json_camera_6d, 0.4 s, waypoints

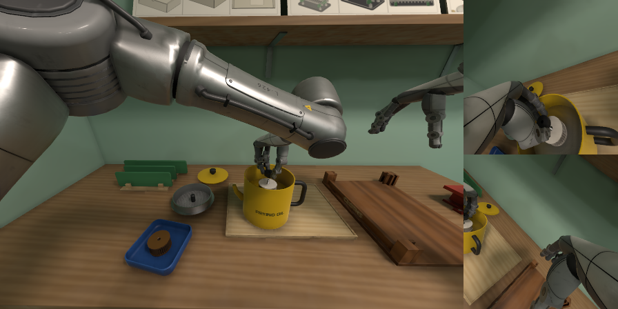R 432 -50 396, 0 91 41, -24 -40 89, 104, tips 9 -10 133, 25 112 135, 7 113 135, -11 113 131. L 113 50 466, 0 91 42, 48 36 -80, 20, tips 15 -31 134, 26 -68 135, 7 -68 136, -11 -46 61. Base. Head -14 24. Camera 410, 0 -91 -41
{"right": {"position": [0.432, -0.050, 0.396], "rotation": [-0.971, 0.099, -0.220, -0.241, -0.396, 0.886], "gripper": 0.104, "thumb": [0.009, -0.010, 0.133], "index": [0.025, 0.112, 0.135], "middle": [0.007, 0.113, 0.135], "ring": [-0.011, 0.113, 0.131]}, "left": {"position": [0.113, 0.050, 0.466], "rotation": [0.875, -0.203, 0.439, 0.483, 0.364, -0.796], "gripper": 0.020, "thumb": [0.015, -0.031, 0.134], "index": [0.026, -0.068, 0.135], "middle": [0.007, -0.068, 0.136], "ring": [-0.011, -0.046, 0.061]}, "base": [0.000, 0.000, 0.000], "head": [-0.243, 0.419]}

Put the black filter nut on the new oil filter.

{"right": {"position": [0.432, -0.049, 0.396], "rotation": [-0.971, 0.100, -0.219, -0.241, -0.397, 0.886], "gripper": 0.104, "thumb": [0.009, -0.010, 0.133], "index": [0.025, 0.112, 0.135], "middle": [0.007, 0.113, 0.135], "ring": [-0.011, 0.113, 0.131]}, "left": {"position": [0.112, 0.064, 0.471], "rotation": [0.879, -0.201, 0.432, 0.477, 0.362, -0.801], "gripper": 0.006, "thumb": [0.017, -0.045, 0.131], "index": [0.025, -0.060, 0.133], "middle": [0.007, -0.061, 0.133], "ring": [-0.011, -0.046, 0.061]}, "base": [0.000, 0.000, -0.001], "head": [-0.246, 0.421]}
